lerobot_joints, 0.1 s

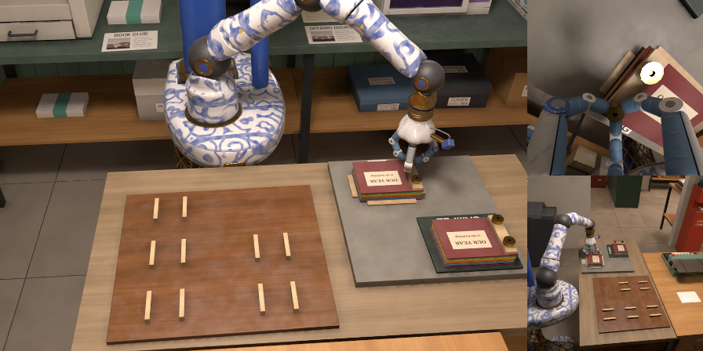R joints -67 45 -17 78 13 59 137, 365 464 60, 1 0 -100, 3 -100 0, 18, tips 0 -17 131, 15 8 132, -14 9 132. Torso joints 572. Base. Camera 1400 -69 995, -74 12 -66, 16 99 0
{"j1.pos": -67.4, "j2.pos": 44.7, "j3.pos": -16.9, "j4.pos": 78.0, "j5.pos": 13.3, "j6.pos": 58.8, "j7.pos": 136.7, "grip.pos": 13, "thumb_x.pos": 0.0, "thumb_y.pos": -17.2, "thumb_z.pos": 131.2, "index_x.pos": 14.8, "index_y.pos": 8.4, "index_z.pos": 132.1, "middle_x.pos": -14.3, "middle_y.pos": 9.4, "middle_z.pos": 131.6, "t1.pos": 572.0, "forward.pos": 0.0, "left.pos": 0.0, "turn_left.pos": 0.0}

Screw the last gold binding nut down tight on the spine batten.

{"j1.pos": -67.2, "j2.pos": 44.6, "j3.pos": -16.6, "j4.pos": 77.9, "j5.pos": 13.0, "j6.pos": 59.0, "j7.pos": 135.7, "grip.pos": 3, "thumb_x.pos": 0.0, "thumb_y.pos": -15.2, "thumb_z.pos": 129.6, "index_x.pos": 10.3, "index_y.pos": 6.4, "index_z.pos": 129.6, "middle_x.pos": -10.3, "middle_y.pos": 6.4, "middle_z.pos": 129.1, "t1.pos": 572.1, "forward.pos": -0.1, "left.pos": -0.1, "turn_left.pos": 0.0}
